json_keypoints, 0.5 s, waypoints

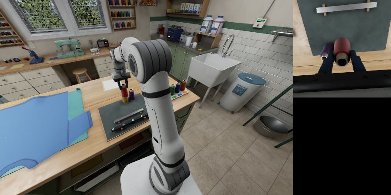R 594 83 1103, 0 1 -100, -18 98 1, 39. Base. Camera 2 122 1531, 69 -25 -68, -34 -94 0
{"arm": {"points": [594.5, 82.7, 1223.2, 599.7, 54.2, 1103.1, 588.9, 112.4, 1103.4]}, "base": [0.0, 0.0, 0.000]}

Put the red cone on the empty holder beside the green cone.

{"arm": {"points": [581.0, -116.4, 1225.7, 585.9, -143.2, 1105.7, 575.9, -89.7, 1105.7]}, "base": [0.2, 0.0, 0.000]}
